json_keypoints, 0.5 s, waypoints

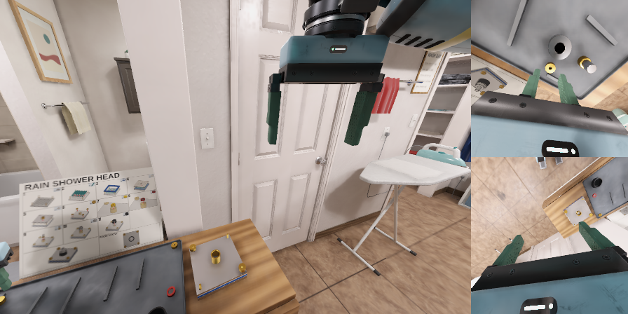R 418 -106 487, 0 0 -100, 0 100 0, 110. L 420 668 56, -1 0 -100, -66 75 1, 36. Base. Camera 180 3 545, 93 3 -36, 3 -100 0
{"right": {"points": [418.0, -106.6, 607.3, 418.3, -171.3, 487.1, 418.2, -41.3, 487.4]}, "left": {"points": [421.1, 667.5, 175.7, 401.8, 689.2, 55.9, 439.1, 647.0, 55.5]}, "base": [0.0, 0.0, 0.000]}

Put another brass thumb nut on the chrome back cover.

{"right": {"points": [418.3, -106.7, 606.9, 418.6, -171.4, 486.8, 418.5, -41.4, 487.1]}, "left": {"points": [418.2, 665.4, 161.0, 398.9, 687.2, 41.3, 436.2, 644.9, 40.8]}}
